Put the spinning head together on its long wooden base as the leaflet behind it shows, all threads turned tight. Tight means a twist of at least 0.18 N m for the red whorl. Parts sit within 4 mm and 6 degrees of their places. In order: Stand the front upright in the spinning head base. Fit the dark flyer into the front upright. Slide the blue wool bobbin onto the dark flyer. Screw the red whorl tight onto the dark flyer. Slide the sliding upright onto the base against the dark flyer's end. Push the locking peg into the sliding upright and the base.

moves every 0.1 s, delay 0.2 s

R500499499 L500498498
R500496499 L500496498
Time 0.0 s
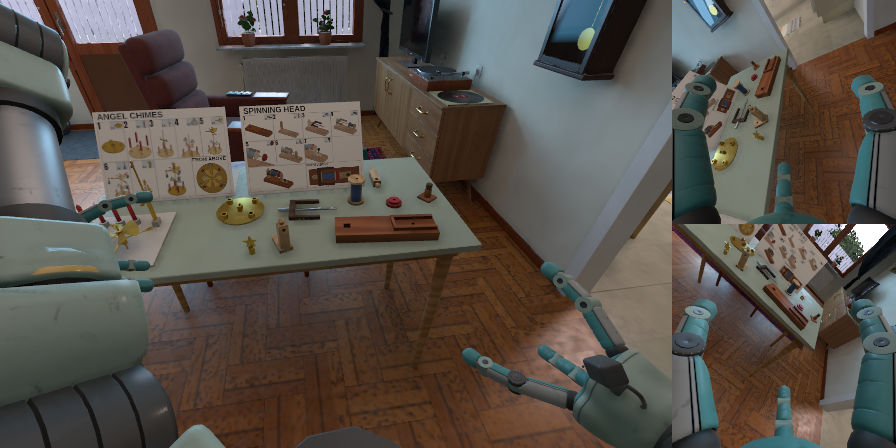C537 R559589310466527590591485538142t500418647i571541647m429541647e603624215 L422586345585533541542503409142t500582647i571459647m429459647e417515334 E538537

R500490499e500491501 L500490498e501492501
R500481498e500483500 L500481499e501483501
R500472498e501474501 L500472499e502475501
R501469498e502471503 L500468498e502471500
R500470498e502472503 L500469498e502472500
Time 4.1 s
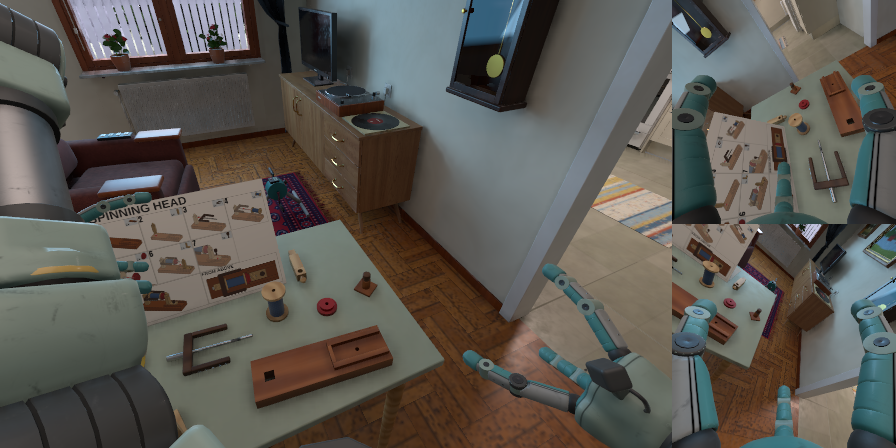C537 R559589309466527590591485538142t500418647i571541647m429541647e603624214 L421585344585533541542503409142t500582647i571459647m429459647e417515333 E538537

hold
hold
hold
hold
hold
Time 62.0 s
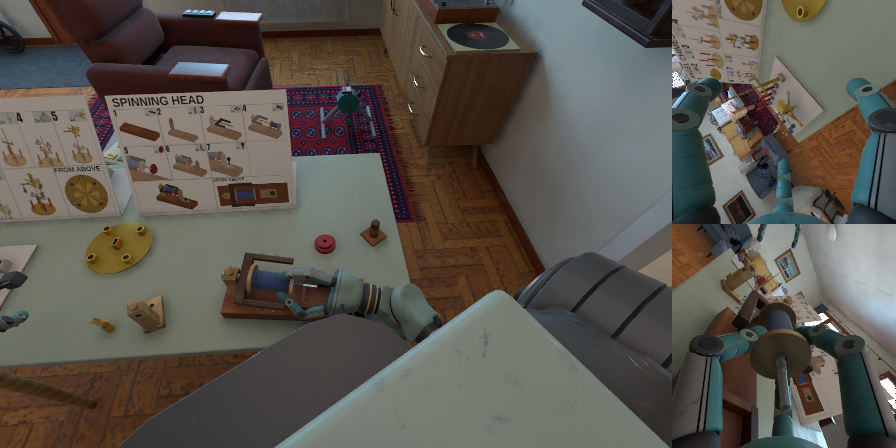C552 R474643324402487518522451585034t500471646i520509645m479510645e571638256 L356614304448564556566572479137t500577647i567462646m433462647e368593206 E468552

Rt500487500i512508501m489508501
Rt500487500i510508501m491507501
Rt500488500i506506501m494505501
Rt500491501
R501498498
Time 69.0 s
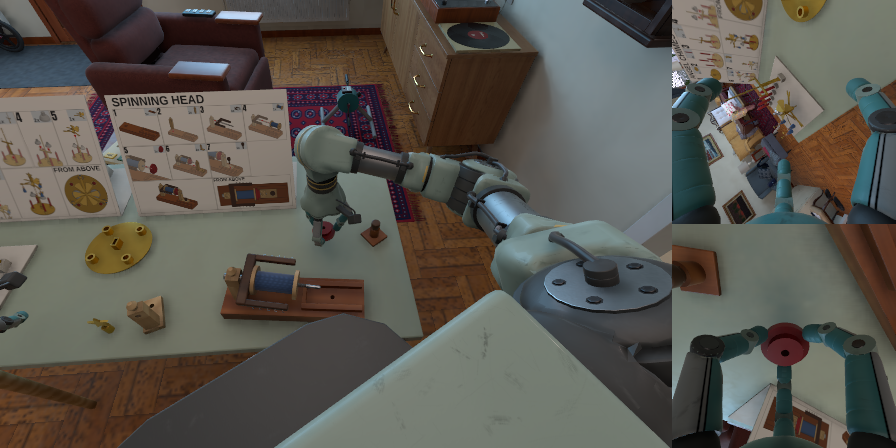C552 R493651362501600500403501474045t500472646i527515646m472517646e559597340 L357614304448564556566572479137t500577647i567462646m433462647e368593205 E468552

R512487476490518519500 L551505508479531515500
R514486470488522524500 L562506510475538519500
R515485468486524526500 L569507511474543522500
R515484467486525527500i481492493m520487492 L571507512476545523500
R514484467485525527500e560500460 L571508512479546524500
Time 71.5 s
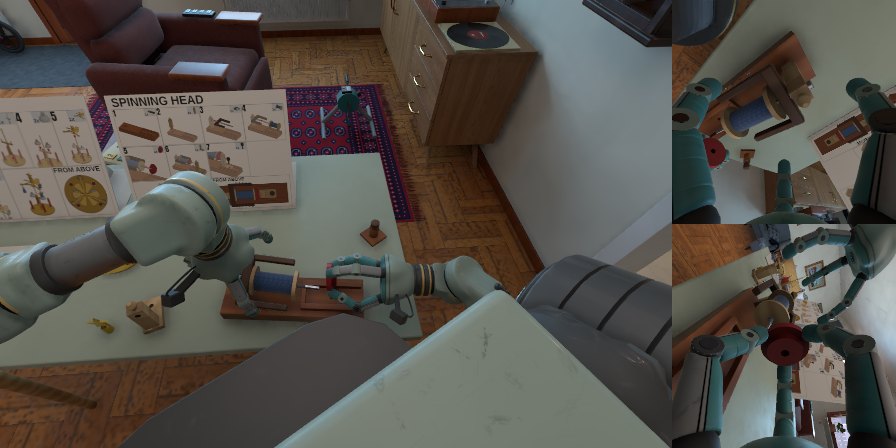C552 R498639323400506506500433575045t500472646i526515646m472517646e600622265 L455627321498597525401495511137t500577647i567462646m433462647e396581273 E468552

R499498498
L498499498
hold
hold
hold
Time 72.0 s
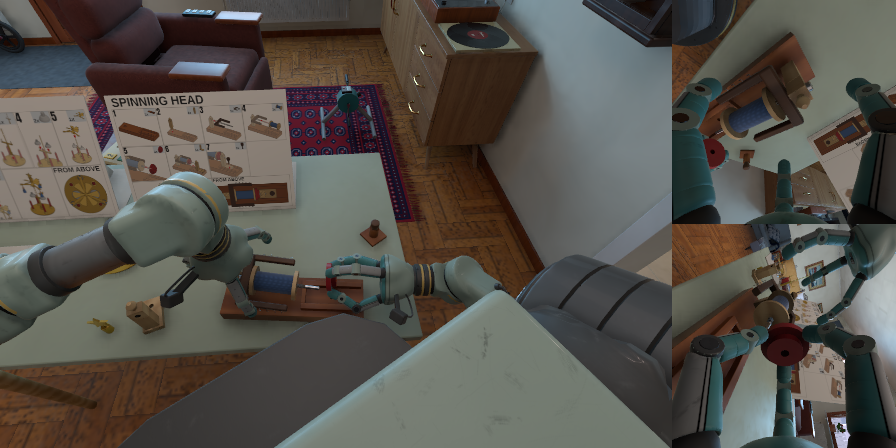C552 R498639323400506506500433575045t500472646i526516646m471517646e600622265 L454627321498597525401495511137t500577647i567462646m433462647e395581272 E468552

L501507501500500501500
L502516503500500502500
L503523504500500503500
L502524505500499503500
L501523504
L500519503t500496500i496502500m503501500e509519496
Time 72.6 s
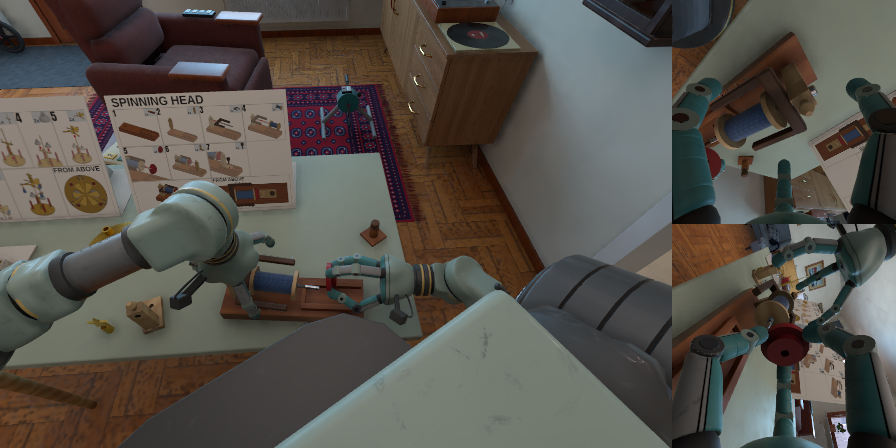C552 R498639323400506506500433575045t500472646i526516646m471517646e600622265 L455634322495597524401492510137t500577647i567462646m433462647e398586273 E468552

L500515502t500495500i495503500m504502500
L500510501
L499505501t500497500i496502500m503502499
Lt500498500i496502500m503502499
Lt500498500i496502500m503502500
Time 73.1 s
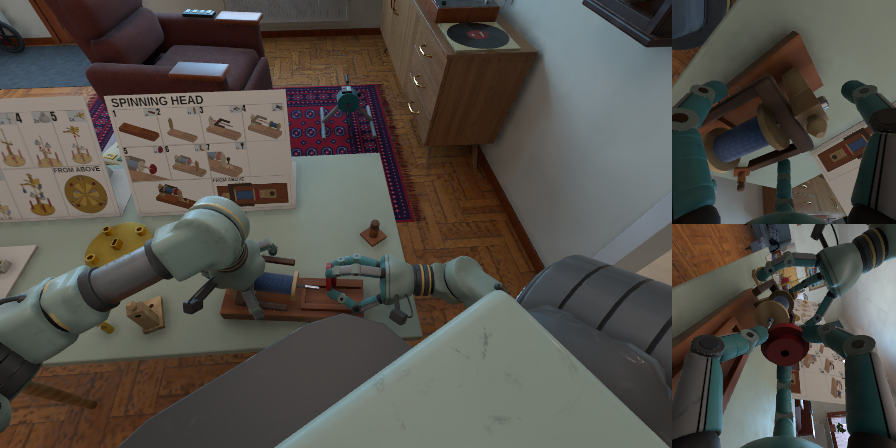C552 R498639323400506506500433575045t500472646i526516646m471517646e600622265 L455641324494597524401491510127t500572647i561465647m438464647e401592271 E468552

L500499498t500497500i496503500m504502500
Lt500497500i499500500m505503500
Rt499513495i483492494m521489491 Lt500497500m501500500
Lt500497500i500499500
Lt500497500
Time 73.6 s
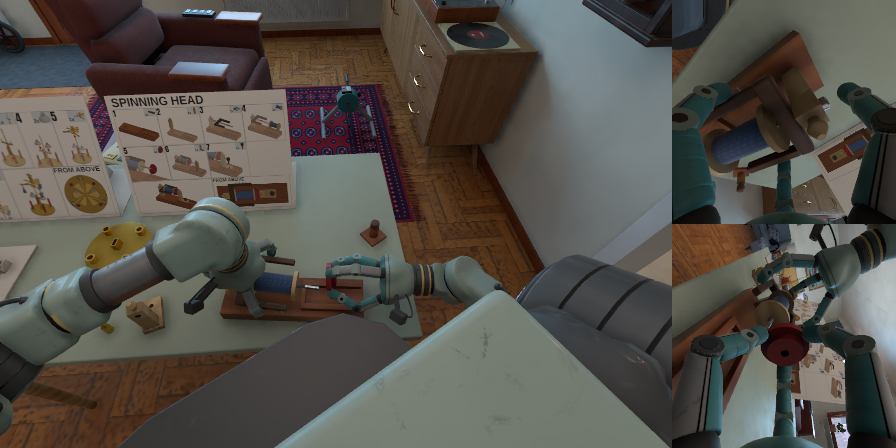C552 R498639323400506506500433575045t500472646i526516646m471517646e600622265 L455641324494597524401491510119t500567647i559466646m441466646e401592271 E468552

Lt500497500
Lt500497500
hold
Lt500498500
hold
Lt500501500i496502501m504502501
Lt500497501i490506502m510506502
Rt499513496i483492494m522489491 Lt500491501i483510502m517510502
Lt500488501i480511501m521511501
hold
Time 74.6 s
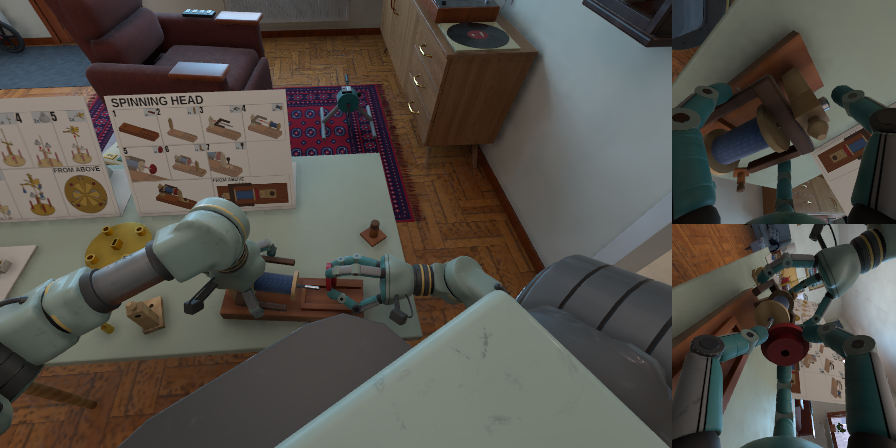C552 R498639323400506506500433575045t500472646i526516646m472517646e600622265 L455641324494597524401491510111t500560647i557469647m442468647e401592271 E468552

R499499499 Li480509500
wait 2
L499499499498500499500
L498498500496499498500i480508501
L498497501493498497500
L498497501491498496500
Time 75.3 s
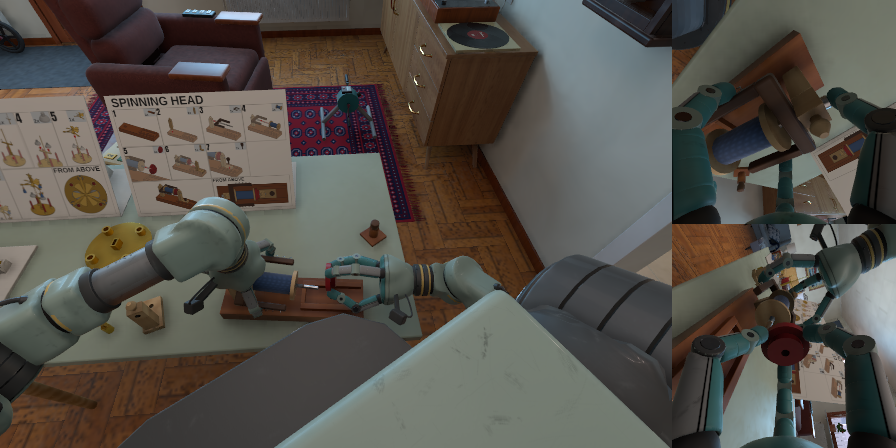C552 R497639323400506506500433575045t500472646i527516646m472517646e599622266 L455641324495597523401492510109t500558648i557470647m442469647e401592271 E468552

L498497501490498495500
L498497501490498494500
L499497501491497494500
L499497501491497494500
L499497500492498495500
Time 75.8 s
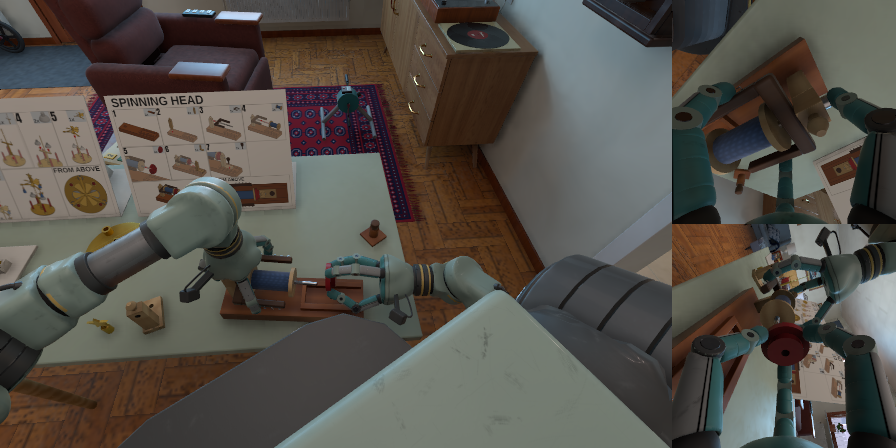C552 R497639323400506506500433575045t500472646i527516646m472517646e600622265 L454641324501600509400500507109t500558648i557470647m442470647e401588273 E468552

L499497500493499496500i480507501
hold
Li480507500
hold
hold
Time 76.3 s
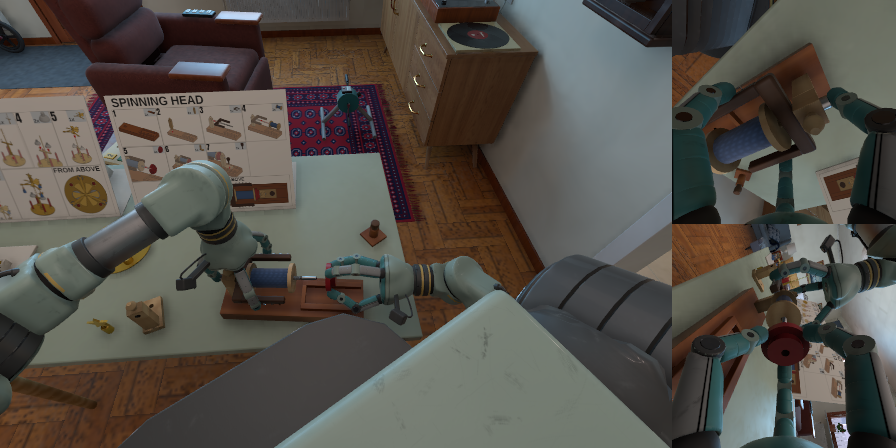C552 R498639323400506506500433575045t500472646i527516646m472517646e600622265 L454640325506600498400506505109t500558648i557470647m442470647e402587275 E468552

hold
hold
Rt499512496i483493494m521487491
Rt499512496 Lm521507501
Rt499513496
Rt499513495
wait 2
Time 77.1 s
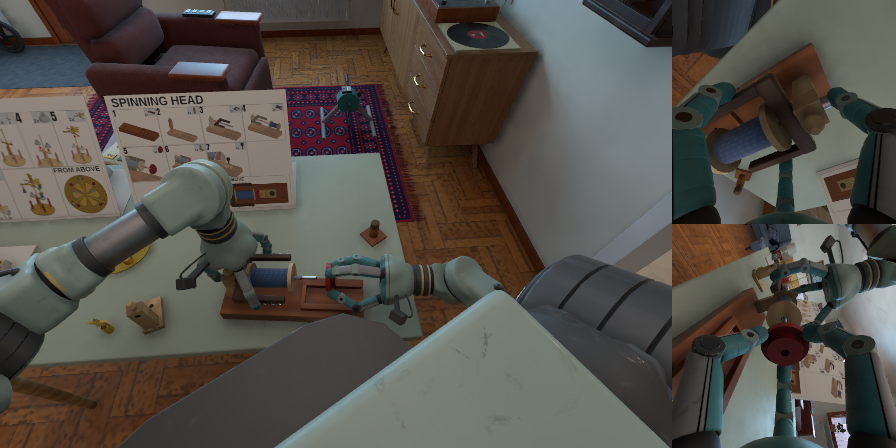C552 R498639323400506506500433575045t500472646i526516646m471517646e600622265 L454640325506600499400506505109t500558648i557470647m442470647e402587275 E468552

R498499498
R496498498
R494498498500499499500
R493498498
R493498498 Li480506501m521506501
R494499498
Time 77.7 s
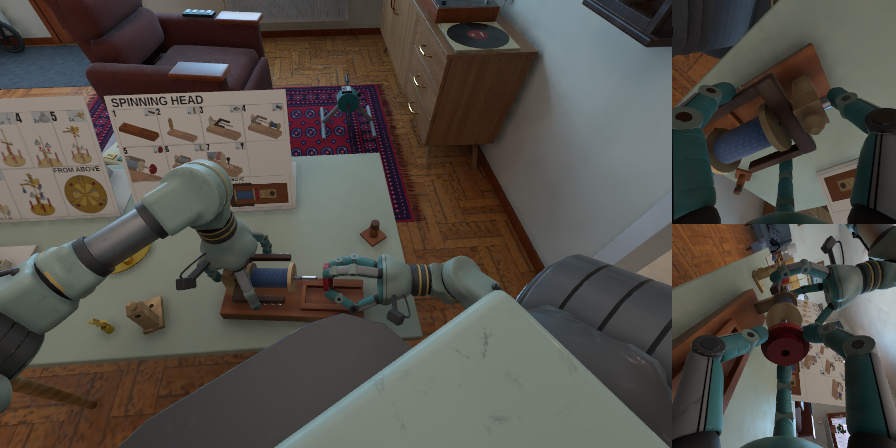C552 R496639322400507505499433575045t500472646i526516646m471517646e599622266 L454640325506600499400506505109t500558648i557470647m442470647e402587275 E468552

R494499498
R494499499 Li479506500
R494499499t499512496m521489491
R495499499t499512496
R494499499t499512495
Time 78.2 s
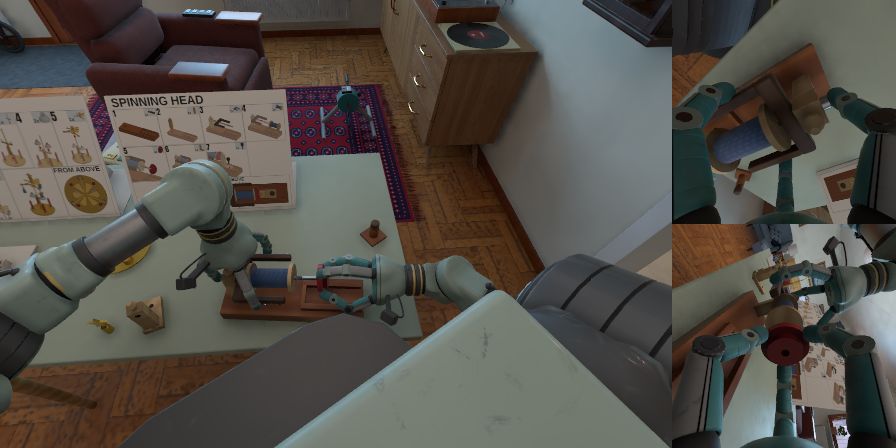C552 R493639322400507505499433575045t500472646i526516646m471517646e598623267 L454640325506600499400506505109t500558648i557470647m442469647e402587275 E468552

R494499499
R493499499
R493499499
R493499499
R493499499
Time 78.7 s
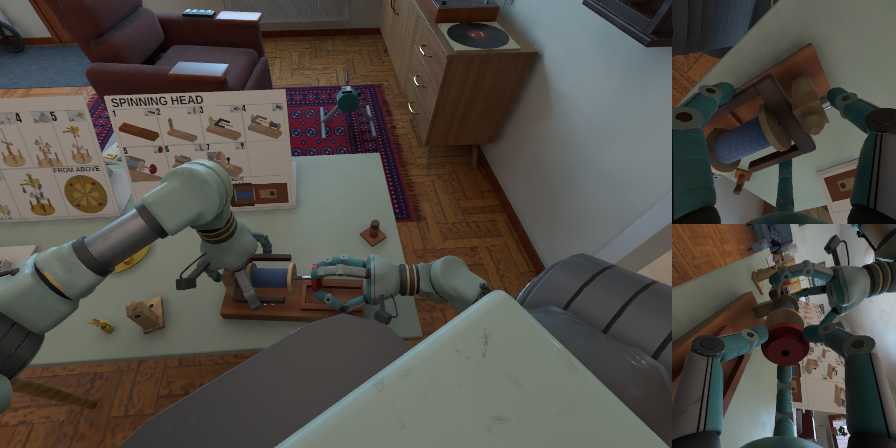C552 R490639322400507505499433575045t500473646i526516646m472517646e596624268 L454640325506600499400506505109t500558648i557470647m442469647e402587275 E468552

R493499499
R493499499
R493499499 Li479505500
R493499499
R493499499 Lm522506501
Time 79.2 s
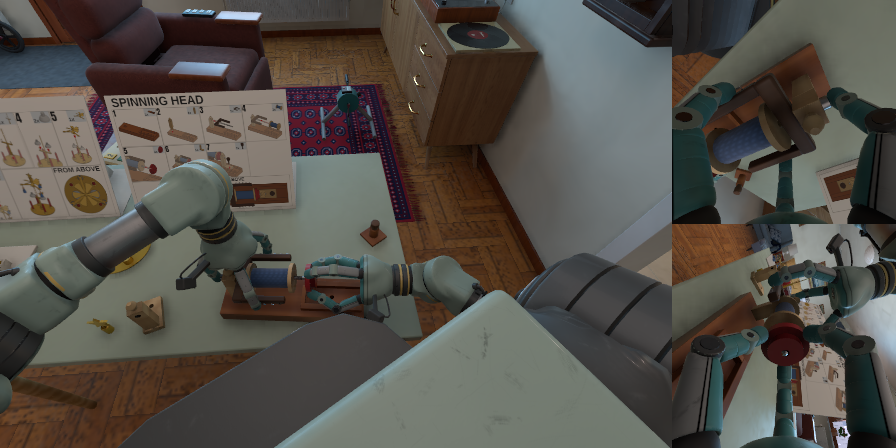C552 R487640323400507505499433575045t500472646i526516646m472517646e595626269 L454640325506600499400506505109t500558648i557470647m442469647e402587275 E468552

R493499499
R493499499
R493499499
R493499499
R494499499
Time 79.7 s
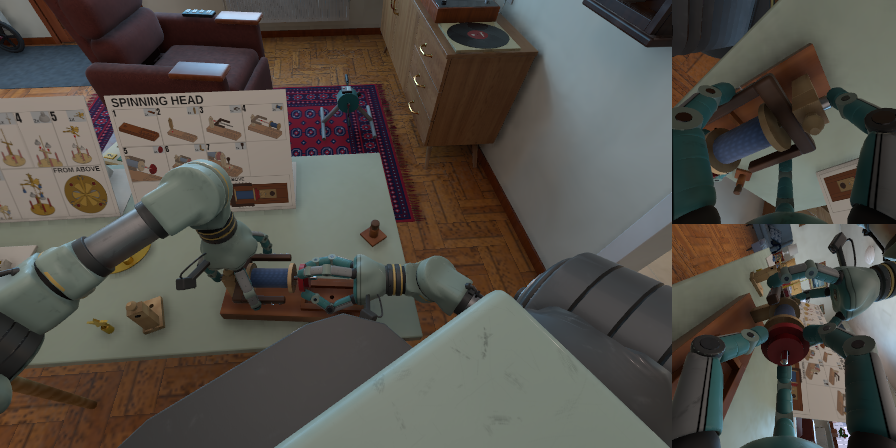C552 R484640323400507505499433575045t500472646i526516646m471517646e593627271 L454640325506600499400506505109t500558648i557469647m442469647e402587275 E468552

R495499499
R496499499
R497499499
hold
hold
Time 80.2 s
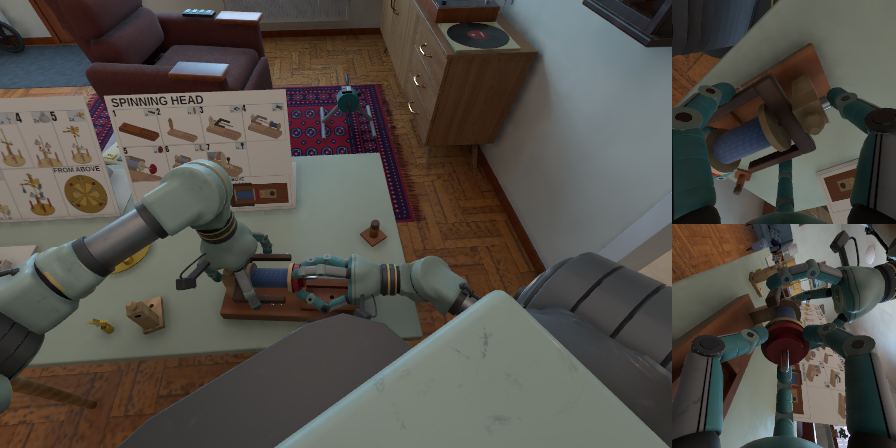C552 R482640323400507505499433575045t500472646i526516646m471517646e591628271 L454640325506600499400506505109t500558648i557469647m442469647e402587275 E468552

R499499498497500500500
R499498498481501501500
R499498499464503501500
R499497499453504502500 L500498499
R499497499449504502500
R498498499448503502500
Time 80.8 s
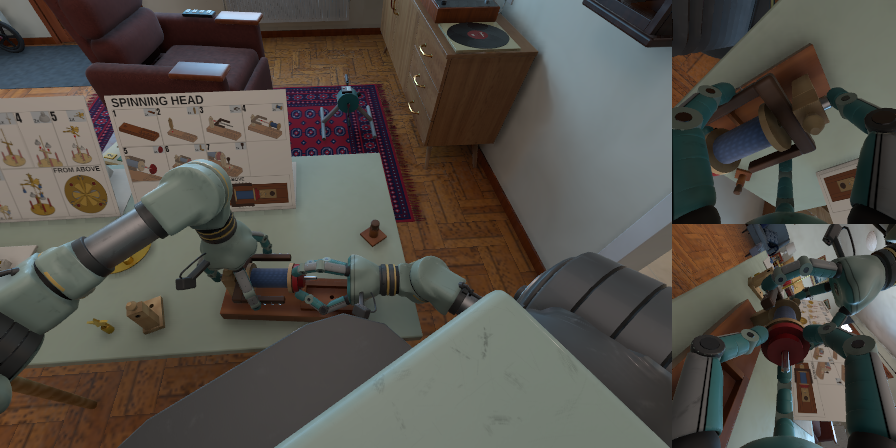C552 R482640323400507505502456590045t500472646i527516646m472517646e595625276 L454640325506600498400506505109t500558648i557469647m442469647e402586275 E468552

R499498499448503502500
R499498500449503502500
R499498500449504502500
R499498500449504502500 Li478505500
R499498499449504502500
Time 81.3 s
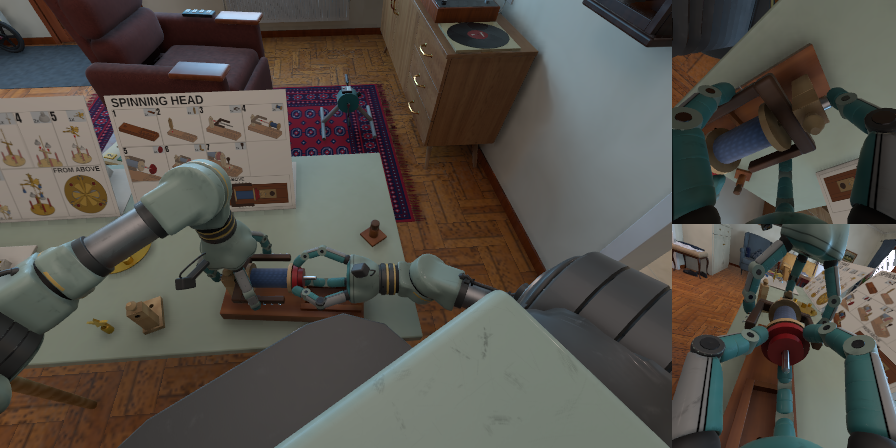C552 R482639323400507505507534594045t500473646i527516646m472517646e599618285 L454640325506600498400506505109t500558648i557469647m442469647e402586275 E468552

R499498499449503502500t499512496i482494494
R499499499449503502500
R499499500449503502500
R499499500448504502500
R499499500448504502500
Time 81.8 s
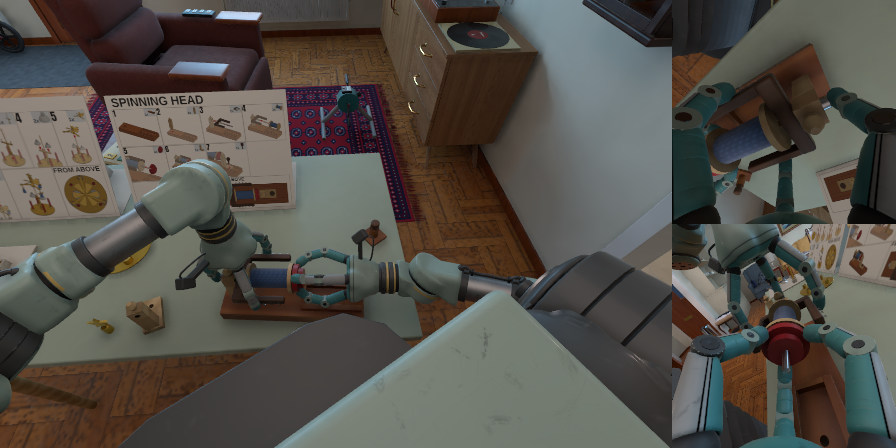C552 R482639324400507505509591540045t500473646i527516646m472517646e602613293 L454640325506600498400506505109t500558648i557470647m442469647e402586275 E468552

R499500499449504503500
R498500499449504503500
R498500499449504502500
R499499499449503502500 L500498499500499499500
R499499499449503502500
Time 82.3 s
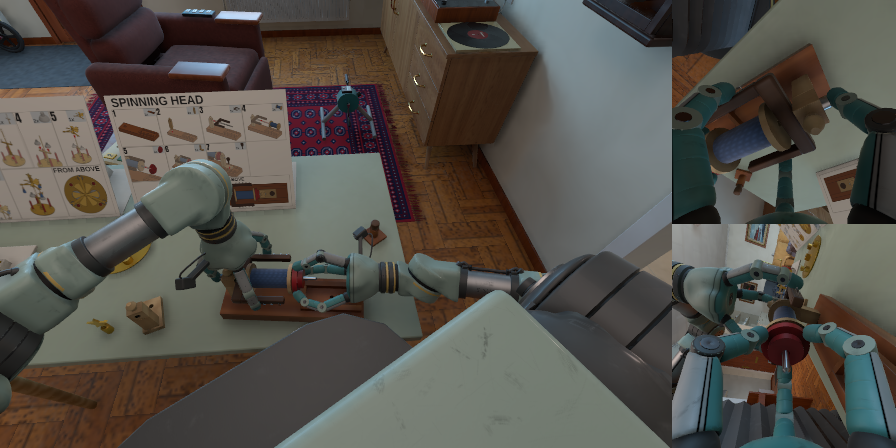C552 R482640324400507505504592462045t500473646i527516646m472517646e602612295 L454640325506600498400506505109t500558648i557470647m442469647e402586275 E468552

R499499499455503502500
R498499499472502501500
R499499498488501501500
hold
hold
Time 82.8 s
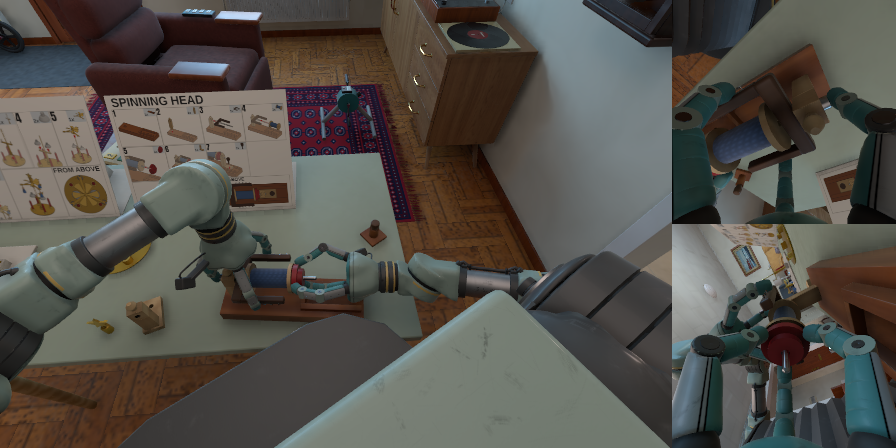C552 R482640324400507505499551414045t500472646i527516646m472517646e602612296 L454640325506600498400506504109t500558648i557470647m442469647e402586275 E468552

hold
R498498499t499507498i489497497m513492496 Li478504500
Rt500501500i498499500m502499500e497504499
R497498498t500499500i501501500m499501500
R497498498505500500500t500498500i502501500m498501500e496506495
R497497498523498499500t500497500i503502500m497502500e494513485
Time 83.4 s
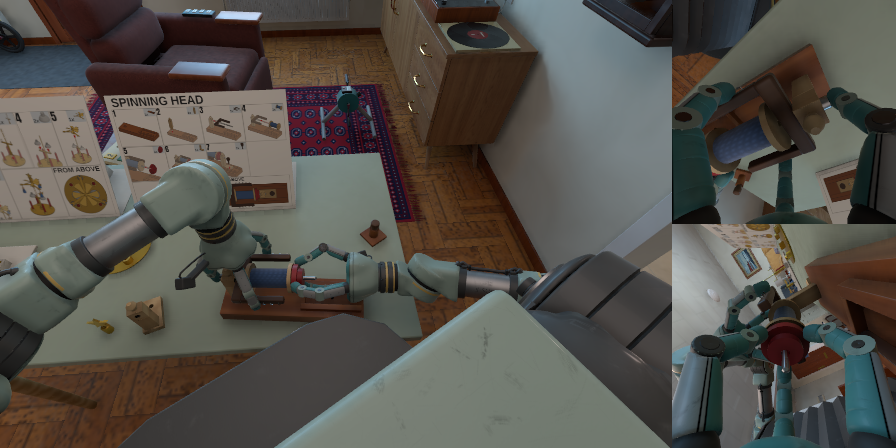C552 R482640324400507505499549413047t500471647i527516647m471517646e601612295 L454640325506600498400506504109t500558648i557470647m443469647e402586275 E468552

R498497498544497498500t500492500i505503500m495503500
R499498498560496497500t500491500i506503500m496502500
R500498498565496497500t500492500i504502500m498500500 Li478505500
R500498498566495497500t500497500i501501500
R500499498565495497500e485521471 Lt500494499
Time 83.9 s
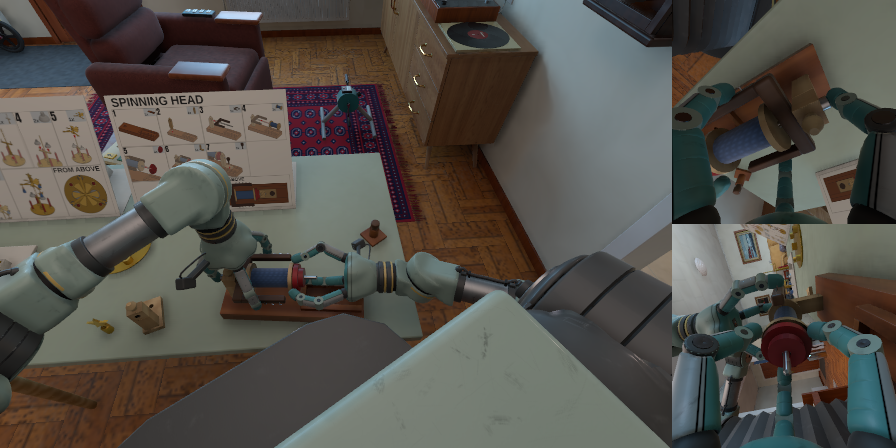C552 R481639324400507505504587451061t500462647i533519647m466520646e599619286 L454640325506600498400506504109t500557648i557469647m442469647e402586275 E468552

R500498498565496497500
R500499497565496497500
R500499497565496497500e483516477 L500498498t500494500m522506500
R500499497565495497500
R500499498565495497500
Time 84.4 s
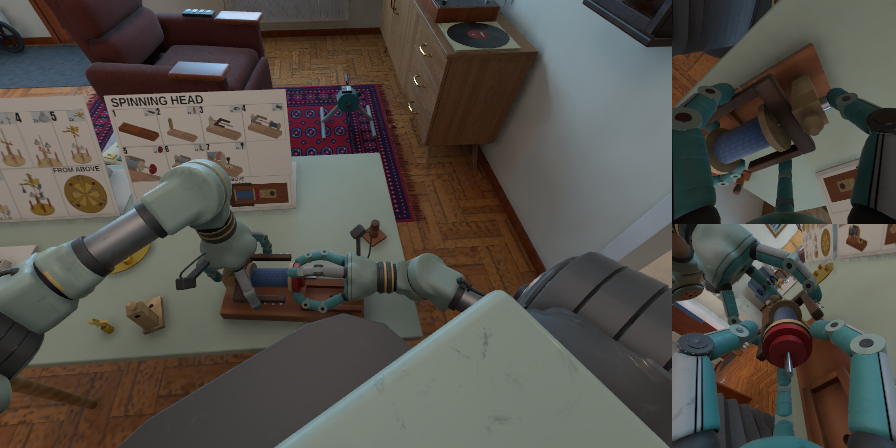C552 R481639324400507505509587549062t500461647i534520647m466519646e592627273 L454640325507600498400507504109t500557647i556469647m442469647e402586275 E468552

R499499498565495497500
R499500498565495497500
R500500498566495497500e474514479
R500500498566495498500
R500500498566495498500
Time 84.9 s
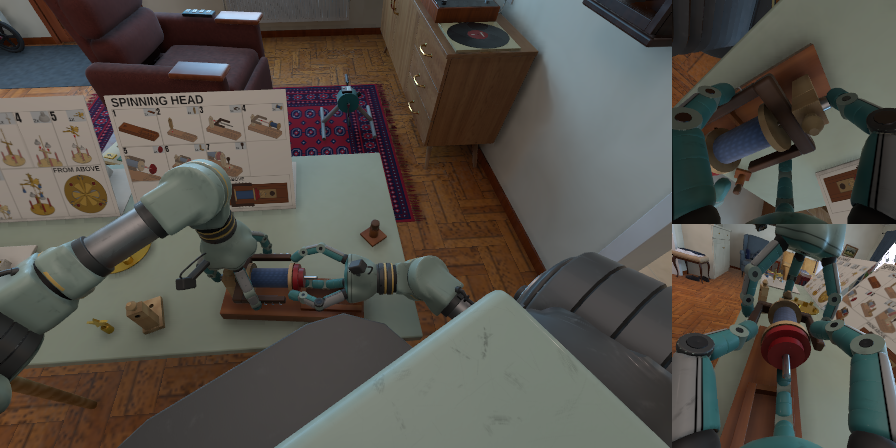C552 R481639323400507505505505600062t500461647i534520647m466519646e583633264 L454640325507600498400507504109t500557647i556469647m442469647e402586275 E468552

R500500499565495497500
R500500499565496497500t500504500i496497500m503498500e474510488
R500500499565496497500t500505500m504498500
R499500499562496497500t500505500i496497500
R499500499543497498500t500505500i496497500m500501500
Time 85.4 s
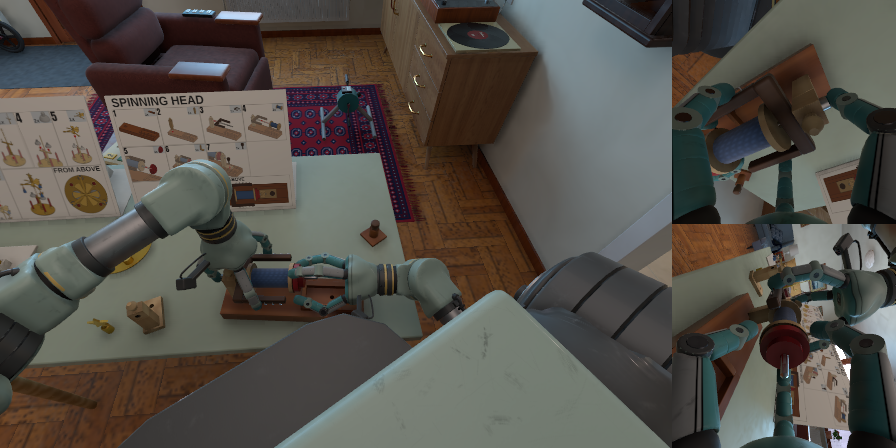C552 R481640323400507505497418556059t500462647i532519647m467519646e571638257 L454640325507600498400507504109t500557647i557469647m442469647e402587275 E468552

R500499499522498499500t500505500i496497500
Rt500505500i495497500m498501500 Lm522505500
R500498499497500500500t500505500i495498500
R500498499477502501500t500501500i495498500e505499504
R499498498456503502500t500503499i496498498m504497499 Li478506500
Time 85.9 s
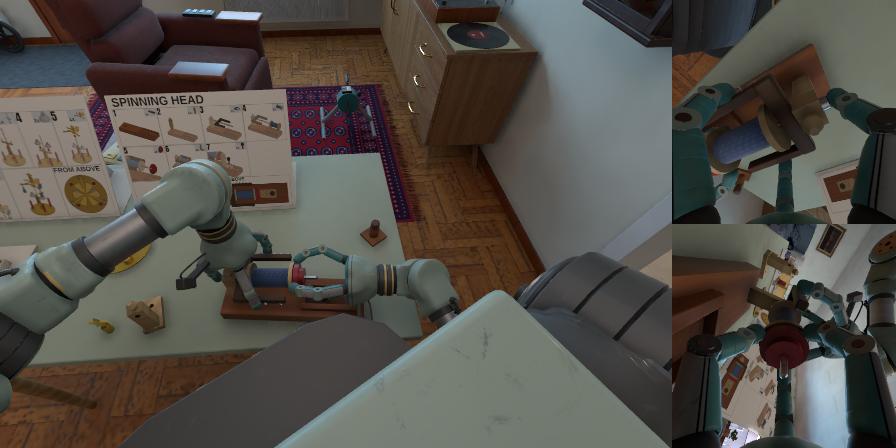C552 R481640323400507505494401511049t500470647i526515647m468519646e568639256 L455640325507600498400507504109t500557647i556469647m442469647e402587275 E468552

R500497498441504503500t500509497i489494495m512493497 Lm523505501
R500497499436505503500t500514494i482491491m519489493e522492514
R500498499435505502500t500515494i480491491m520489493
R500498499434505503500
R500498499434504503500t500513495m519488493e522490518
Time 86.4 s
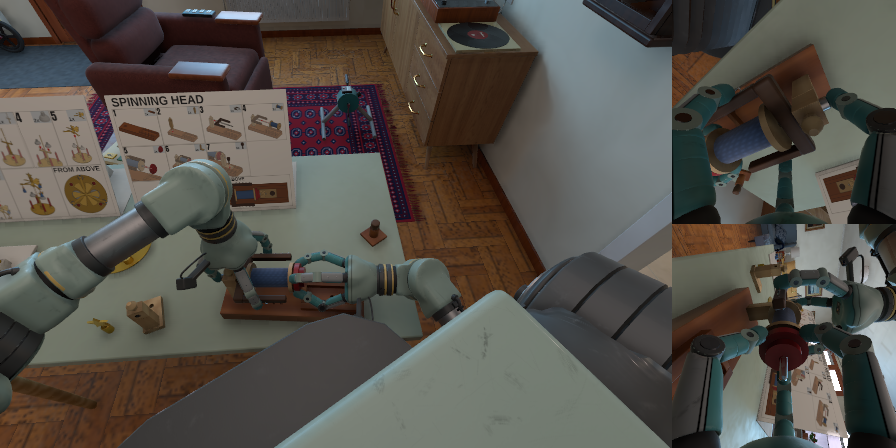C552 R481640323400507505499434575044t500473646i525512646m469518646e576636260 L455640325506600498400506504109t500557647i556468647m442469647e402586275 E468552

R500498499434505503500
R500498499435504503500 Li479506500
R500498499435505503500 Lt500495500
R500498500435505503500 Lm524506500
R500498500434504503500e520485526 Lm523506500
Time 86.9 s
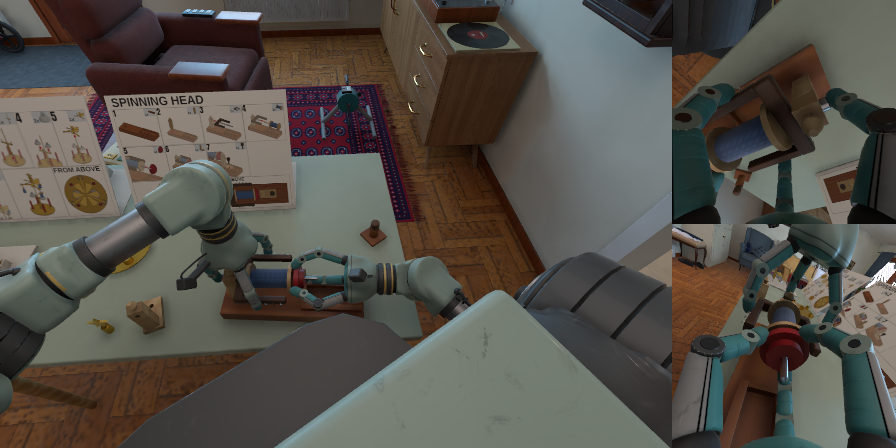C552 R481639323400507505507529595044t500473645i525512646m469519646e587631268 L455640325506600498400506504109t500557647i557469647m442468647e402587275 E468552

R500498500434504503500
R500499500435504503500 Li477505500m522507500
R501499500435505502500 Li477504500
R501499499435505502500i480493492m518487493
R501499499435505503500 Lm522508501
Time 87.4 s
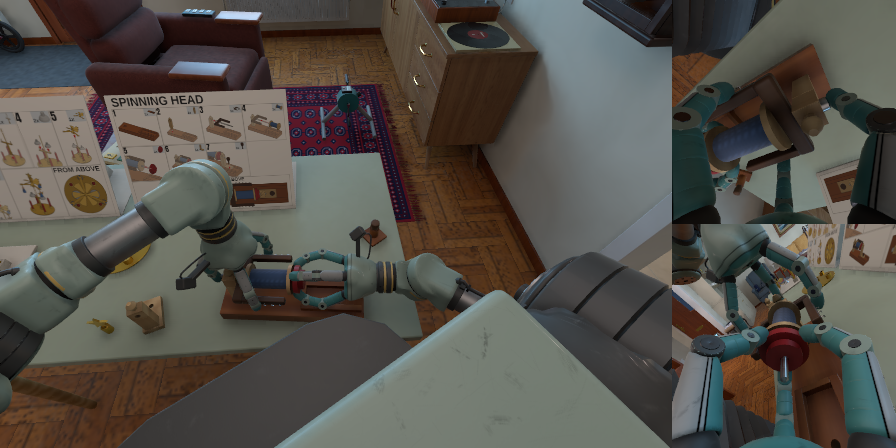C552 R481639324400507505508597525044t500473646i525512646m469519646e596623280 L454640325506600498400506504109t500557647i558469647m444467647e402586275 E468552

R501500499435505503500
R500500499435505503500e503491515 Li476503501m521509501
R500499499438504503500e502494511
R500498498457503502500
hold
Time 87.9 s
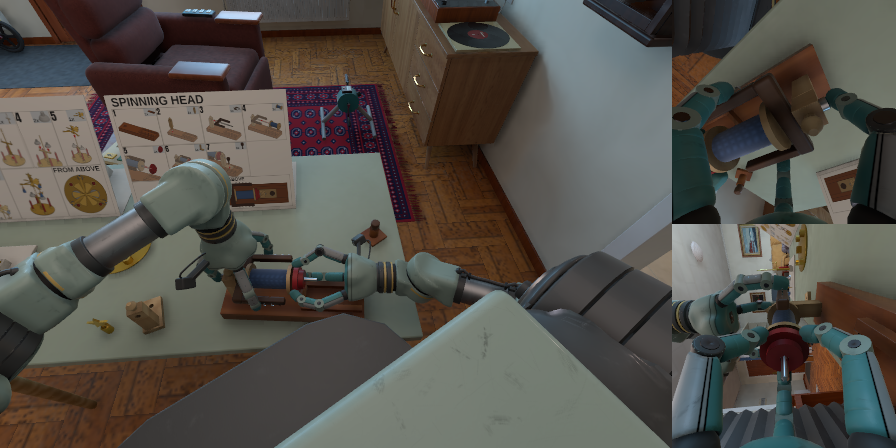C552 R481640324400507505501572431044t500473645i524513646m469518646e599617288 L454640324507600498400507505109t500557647i558469647m444467647e402586275 E468552

R501497498494500500500
hold
Li476503500
R500499499500500500500
Lm521509500
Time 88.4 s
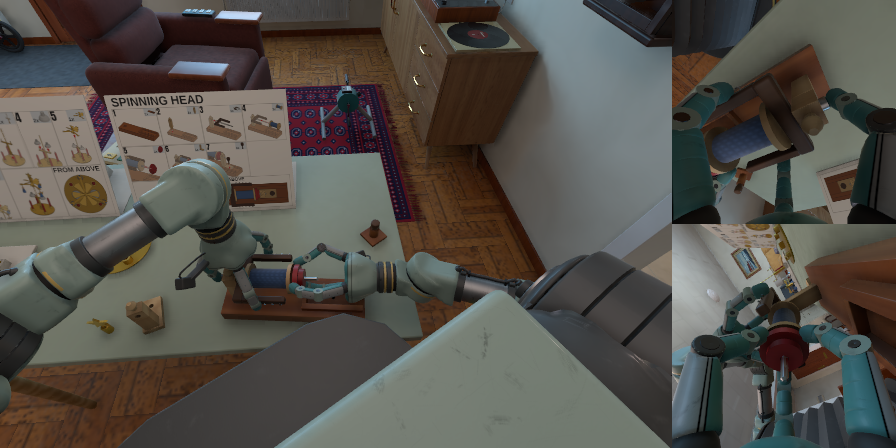C552 R481640324400507505499549413044t500473646i524513646m469518646e600616290 L455640324507600498400507505109t500556647i558469647m443467647e402586275 E468552

R500498498
hold
R500499499 Li476503500
R500499499 Lm521509501
hold
Lm520509501
Rt500512496i482493492m519489493 Lm521509500
R500498498t500506498i491497497m509495498
R500497498t500499500i500500501m500500501
R501497497501500500500t500499500i501501500m499501500 Lm521509501
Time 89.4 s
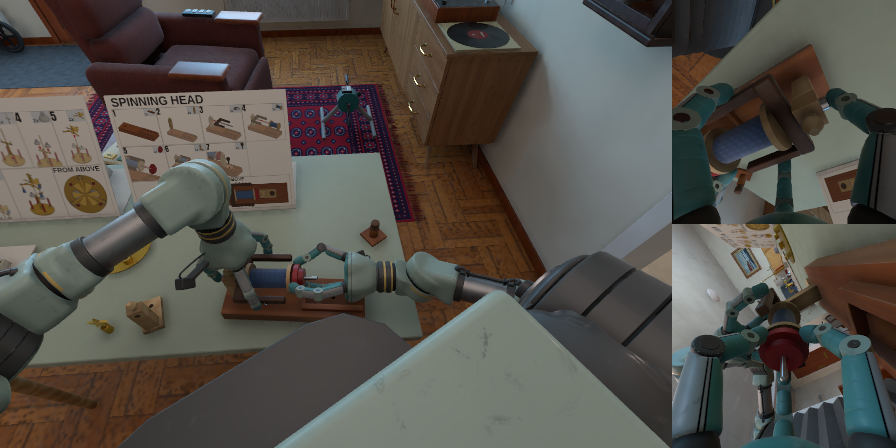C552 R481640324400507505499549413044t500473646i524513646m469518646e599617290 L454640324507600498400507505109t500556647i557468647m443468647e402587275 E468552

Rt500498500i502502500m497501500
Rt500497500i502502499m496502500
Rt500492500i507505499m495503500 Lm522509501
Rt500490500i507506499m497502500 Lm522508501
Ri507506500m501500500 Li476504500m521507501
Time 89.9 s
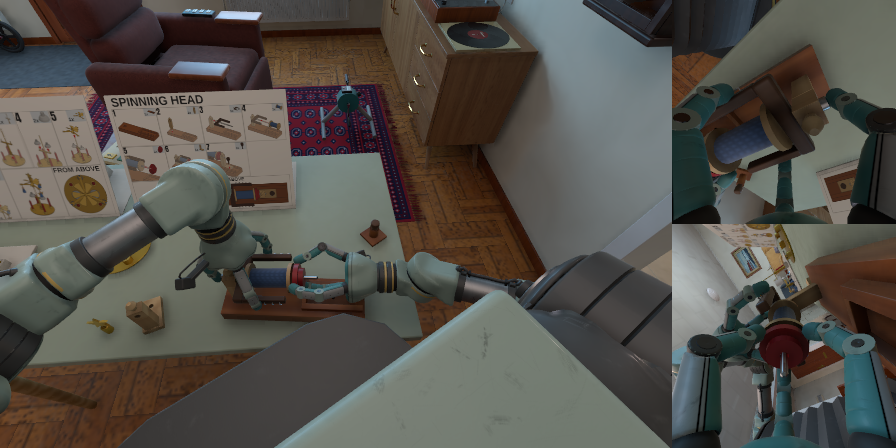C552 R481640324400507505499550413055t500467646i530515646m465520646e600616290 L454640325507600498400507504109t500556647i556467647m442469647e402587275 E468552

Rt500497500i503503500m503499500 Li477505501m522506501
Ri500500501
Rm501499500
Lt500496500i478506500
R500498499514499499500i499500500 Lm523505501
R500497499536498498500
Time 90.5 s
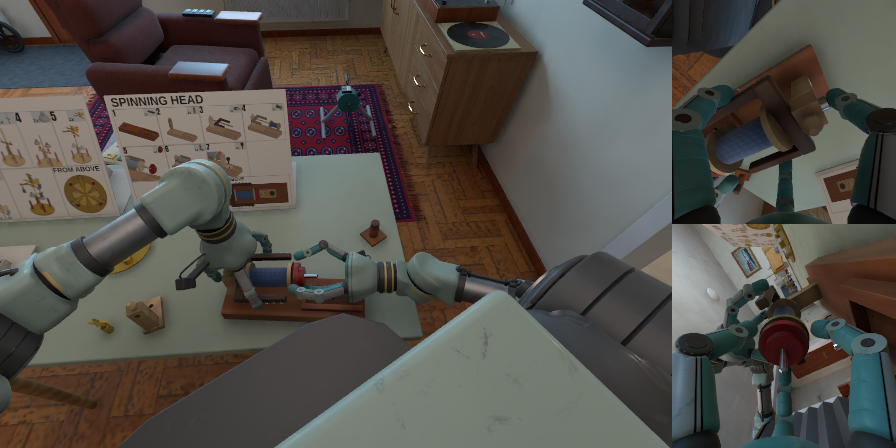C552 R481640324400507505499550413063t500461646i534520647m466520646e600616290 L454640325507600498400507504109t500556647i555467647m441469647e402586275 E468552

R499497498555496498500
R499497498563496497500 Li479506500
R500498498565496497500
R500498498565496497500
R500499497565495497500
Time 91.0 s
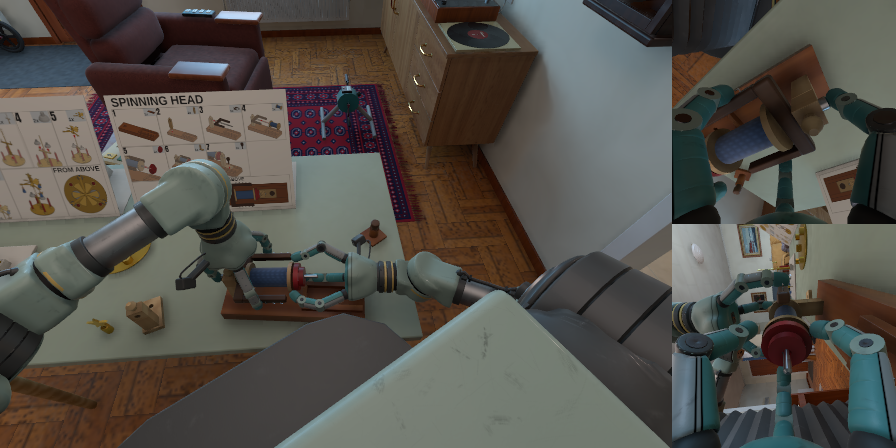C552 R481639324400507505505592462062t500461646i534520647m466520646e597622282 L454640325507600498400507504109t500557647i556467647m441468647e402586275 E468552

R499499497565495497500
R500499497566495497500 Li479506500m523504500
R500499498566495497500e475519474
R500499498565496497500
R499499498565496498500
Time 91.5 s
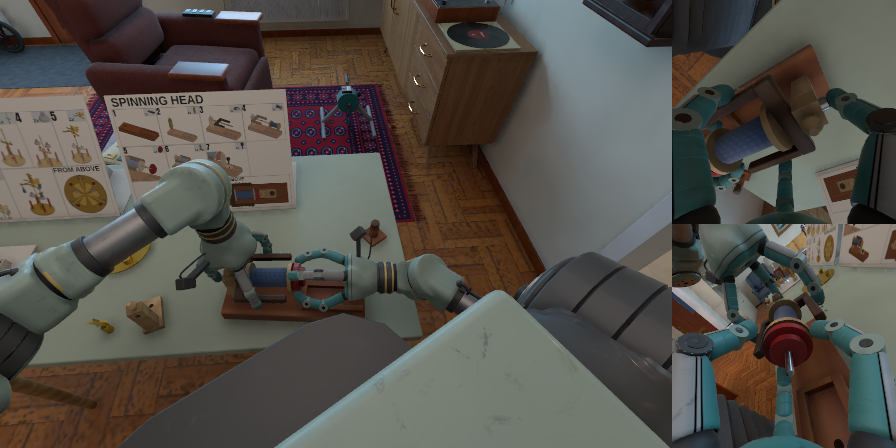C552 R481639323400507505509580559062t500461646i534520647m466520646e588630270 L454640325507600498400507504109t500556647i556468647m442468647e402586275 E468552

R499499497565495498500 Lm523505501
R500500498566495497500
R500500498566495497500e475511485
R500500499565496497500
R499500499565496497500
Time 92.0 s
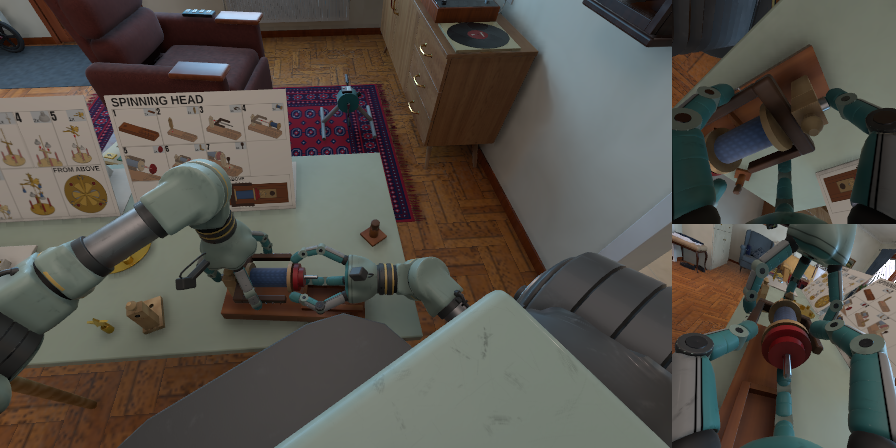C552 R481639323400507505504492600062t500461646i534520647m466520646e578636260 L454640325507600498400507504109t500556647i556468647m442468647e402586275 E468552

R500500499565496497500i499499500e474509489
R500500499566495497500t500504500i495497500m504498500
R500500499566495497500
R500500499552496497500t500504500i495497500e479505495
R499499499530498498500t500504500i495497500m504498500
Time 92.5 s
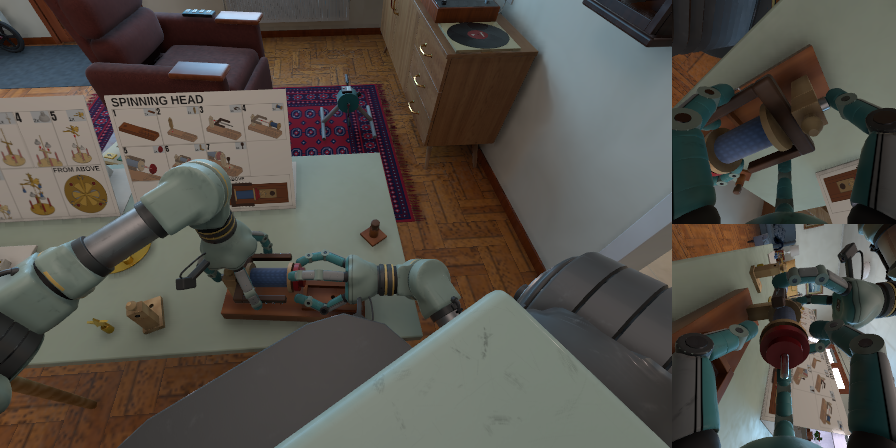C552 R481640323400507505496411546059t500462646i532518647m467519646e567639255 L455640325507600498400507504109t500556647i556468647m442468647e402586275 E468552

Rt500504500i495497500m504498500
R500498499502500500500t500504500i495497500m499500500
R500499498486501501500t500504500i499500500m499501500
R500498498464503502500t500504500m499501500
R500498498445504502500t500504500 Li478506500
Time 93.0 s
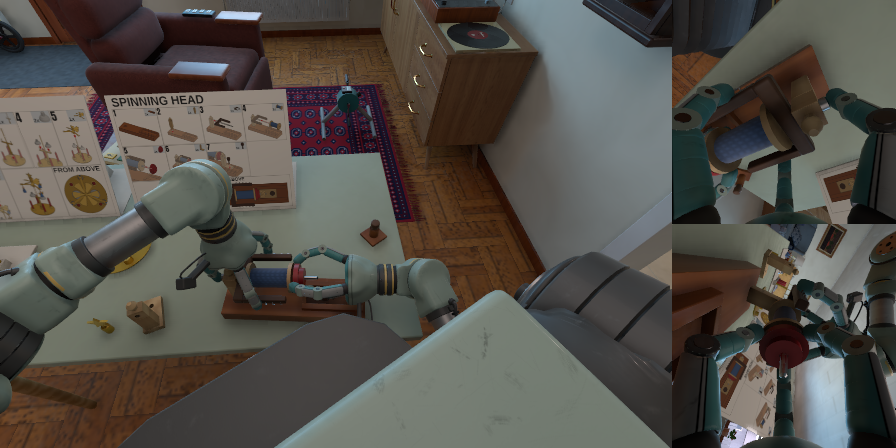C552 R481640323400507505494401511049t500468646i526515647m469517647e564640254 L455640325507600498400507504109t500556647i556468647m442468647e402587275 E468552

R500497499437504503500t500504500i500500499e523494512
R500498499435504503500t500503499i492496497m506496498
R500498499434505503500t500508497i484492494m514491496 Lm523504501
R500497499434505503500t500514494i477488490m521487492e523491515
R500497499435505503500 Li479506500
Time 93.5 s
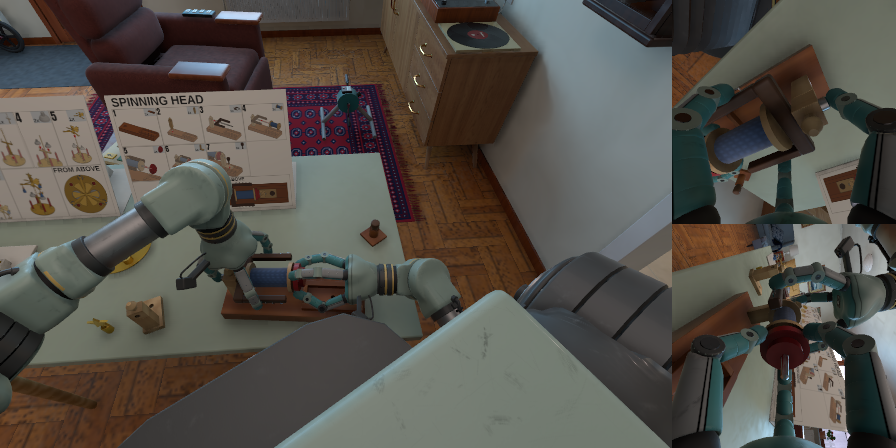C552 R481640323400507505500443582048t500472646i527515647m469519646e574637259 L454640325507600498400507504109t500556647i556468647m442468647e402586275 E468552

R500497499435504503500i478490491e521490517
R500498499435504503500
R500498500434504503500i479491491 Lm523506500
R500499500434505503500 Li478505500
R500499500434505502500e521486524
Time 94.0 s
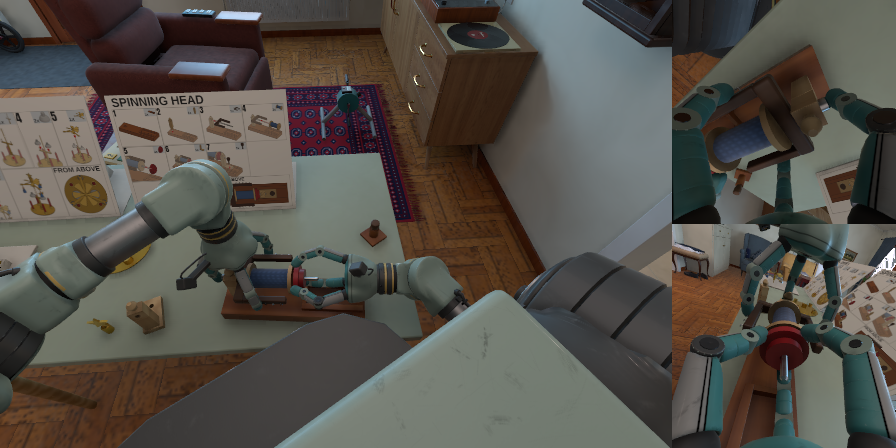C552 R481639323400507505507540591045t500473646i526514646m470518646e585632266 L455640325506600498400506504109t500556647i557468647m443467647e402587275 E468552

R500499500435505502500 Lm522506501
R500498500435504503500 Lm522507501
R501499499435505503500
R501500499435505503500 Li477504501
R501500499435505503500 Lm522508500
